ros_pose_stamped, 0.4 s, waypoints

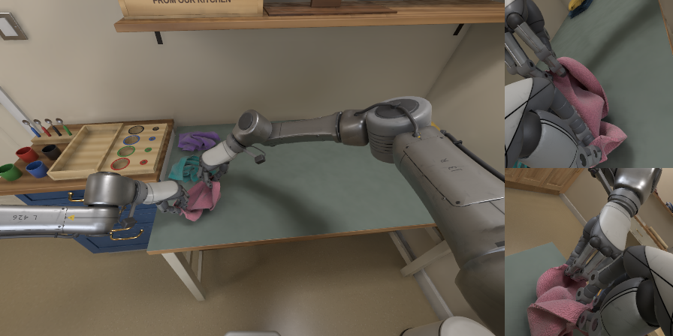R 590 131 911, 8 19 -98, -39 91 15, 0, tips 19 50 132, 31 62 136, 6 62 136, -12 55 131. L 513 239 855, 9 -4 -99, -59 80 -9, 0, tips 18 -48 131, 17 -64 135, 5 -60 135, -11 -57 132. Base. Head 0 46. Camera 137 2 1442, 69 0 -72, 0 -100 0
right_pose: {position: {x: 0.5900, y: 0.1307, z: 0.9108}, orientation: {x: -0.194, y: 0.975, z: 0.088, w: 0.060}}
right_gripper: {position: 0.0000}
right_thumb: {thumb_x: 0.0187, thumb_y: 0.0502, thumb_z: 0.1317}
right_index: {index_x: 0.0307, index_y: 0.0618, index_z: 0.1361}
right_middle: {middle_x: 0.0060, middle_y: 0.0622, middle_z: 0.1356}
right_ring: {ring_x: -0.0117, ring_y: 0.0548, ring_z: 0.1315}
left_pose: {position: {x: 0.5128, y: 0.2394, z: 0.8552}, orientation: {x: -0.313, y: 0.949, z: -0.035, w: 0.037}}
left_gripper: {position: 0.0000}
left_thumb: {thumb_x: 0.0184, thumb_y: -0.0483, thumb_z: 0.1314}
left_index: {index_x: 0.0173, index_y: -0.0642, index_z: 0.1355}
left_middle: {middle_x: 0.0048, middle_y: -0.0601, middle_z: 0.1348}
left_ring: {ring_x: -0.0110, ring_y: -0.0567, ring_z: 0.1317}
base: {forward: 0.0000, left: 0.0000, turn_left: 0.000}
head: {pan: 0.001, tilt: 0.801}

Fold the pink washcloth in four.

right_pose: {position: {x: 0.5931, y: 0.0956, z: 0.9530}, orientation: {x: -0.179, y: 0.977, z: 0.090, w: 0.076}}
right_thumb: {thumb_x: 0.0218, thumb_y: 0.0795, thumb_z: 0.1146}
right_index: {index_x: 0.0209, index_y: 0.0393, index_z: 0.1252}
right_middle: {middle_x: 0.0062, middle_y: 0.0500, middle_z: 0.1293}
right_ring: {ring_x: -0.0117, ring_y: 0.0547, ring_z: 0.1314}
left_pose: {position: {x: 0.5240, y: 0.2209, z: 0.9132}, orientation: {x: -0.226, y: 0.971, z: -0.047, w: 0.056}}
left_thumb: {thumb_x: 0.0215, thumb_y: -0.0765, thumb_z: 0.1161}
left_index: {index_x: 0.0216, index_y: -0.0400, index_z: 0.1255}
left_middle: {middle_x: 0.0055, middle_y: -0.0508, middle_z: 0.1300}
left_ring: {ring_x: -0.0110, ring_y: -0.0573, ring_z: 0.1317}
base: {forward: -0.0001, left: 0.0000, turn_left: 0.000}
